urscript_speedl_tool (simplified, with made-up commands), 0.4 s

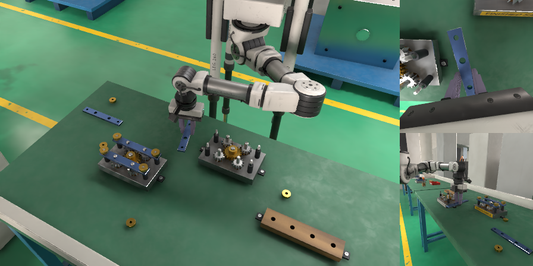R -49 820 788, 0 100 0, -97 0 23, 26. Base. Camera 887, -1 73 69, 100 1 0

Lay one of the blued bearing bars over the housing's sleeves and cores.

speedl(in_tool([0.014, -0.094, -0.102, -0.01, 0.00, -0.68]), a=5)
rq_move(216)
set_base([0.000, 0.000, 0.000])
